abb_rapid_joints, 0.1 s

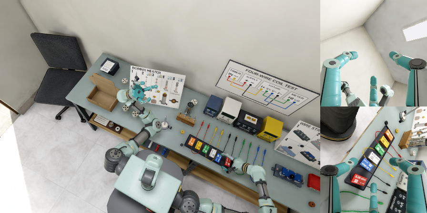R joints 114 83 -130 105 143 -62 8, 420 -369 137, 19 60 -78, 94 11 31, 84, tips 0 -50 147, 43 25 147, -43 25 146. L joints 61 -13 52 118 -118 116 -41, 418 214 568, 8 -68 73, -3 73 69, 82, tips 0 49 147, 42 -24 147, -42 -24 147. Torso joints 369. Base. Camera -57 -56 1442, 42 18 -89, 47 -88 5
T_ROB_R: MoveAbsJ [113.9,82.6,-129.9,104.6,142.9,-62.5,7.9], vmax, fine, tool0;
T_ROB_R: g_MoveTo 83.8;
T_ROB_R: Set_thumb [0.0,-50.1,146.8];
T_ROB_R: Set_index [43.3,24.7,146.8];
T_ROB_R: Set_middle [-43.1,24.9,146.3];
T_ROB_L: MoveAbsJ [60.6,-13.5,51.9,118.3,-118.4,116.5,-41.4], vmax, fine, tool0;
T_ROB_L: g_MoveTo 82.0;
T_ROB_L: Set_thumb [0.0,49.4,146.8];
T_ROB_L: Set_index [42.3,-24.4,146.8];
T_ROB_L: Set_middle [-42.3,-24.4,146.8];
Set_torso [369.0];
Set_base [0.0,0.0,0.0];

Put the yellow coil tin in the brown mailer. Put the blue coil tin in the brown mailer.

T_ROB_R: MoveAbsJ [109.5,80.6,-127.6,103.4,144.1,-61.1,4.3], vmax, fine, tool0;
T_ROB_R: g_MoveTo 84.1;
T_ROB_R: Set_thumb [0.0,-50.3,146.8];
T_ROB_R: Set_index [43.7,24.9,146.5];
T_ROB_R: Set_middle [-43.7,25.1,146.3];
T_ROB_L: MoveAbsJ [62.0,-15.7,54.1,118.7,-120.5,117.3,-38.6], vmax, fine, tool0;
T_ROB_L: g_MoveTo 81.9;
T_ROB_L: Set_thumb [0.0,49.4,146.9];
T_ROB_L: Set_index [42.3,-24.1,146.9];
T_ROB_L: Set_middle [-42.3,-24.0,146.9];
Set_torso [370.2];
Set_base [0.1,0.0,0.0];
